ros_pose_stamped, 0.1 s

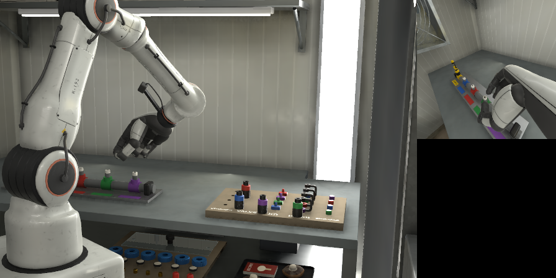R 444 298 117, -58 33 -74, 50 86 -1, 12, tips 24 43 154, 25 90 156, 9 62 106, -14 57 94, -31 55 84. Base. Camera -445 -993 472, 69 70 -19, 71 -70 1
pose: {position: {x: 0.4437, y: 0.2977, z: 0.1171}, orientation: {x: -0.245, y: -0.901, z: -0.087, w: 0.347}}
gripper: {position: 0.0122}
thumb: {thumb_x: 0.0242, thumb_y: 0.0428, thumb_z: 0.1545}
index: {index_x: 0.0248, index_y: 0.0903, index_z: 0.1563}
middle: {middle_x: 0.0087, middle_y: 0.0621, middle_z: 0.1056}
ring: {ring_x: -0.0141, ring_y: 0.0570, ring_z: 0.0941}
little: {little_x: -0.0308, little_y: 0.0554, little_z: 0.0842}
base: {forward: 0.0000, left: 0.0000, turn_left: 0.000}

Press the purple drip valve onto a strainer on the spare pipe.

pose: {position: {x: 0.4640, y: 0.2390, z: 0.1172}, orientation: {x: -0.281, y: -0.916, z: -0.074, w: 0.277}}
gripper: {position: 0.0119}
thumb: {thumb_x: 0.0243, thumb_y: 0.0428, thumb_z: 0.1545}
index: {index_x: 0.0242, index_y: 0.0900, index_z: 0.1561}
middle: {middle_x: 0.0083, middle_y: 0.0622, middle_z: 0.1050}
ring: {ring_x: -0.0142, ring_y: 0.0571, ring_z: 0.0937}
little: {little_x: -0.0305, little_y: 0.0554, little_z: 0.0843}
base: {forward: -0.0002, left: 0.0000, turn_left: 0.000}
